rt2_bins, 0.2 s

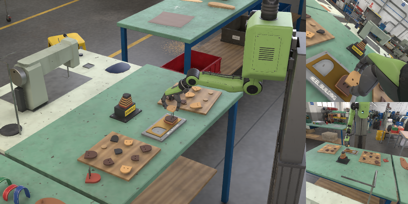R 471 -255 97, 2 -3 -100, 97 -24 3, 47, tips 15 15 124, 24 76 125, 6 77 125, -10 43 56. Base. Camera 107 1741 1283, 20 -85 -49, -98 -22 -1

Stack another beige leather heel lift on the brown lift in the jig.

0 128 129 126 128 128 128 171 128 128 128 128 128 128 128 128 128 128 128 128 128 128 128
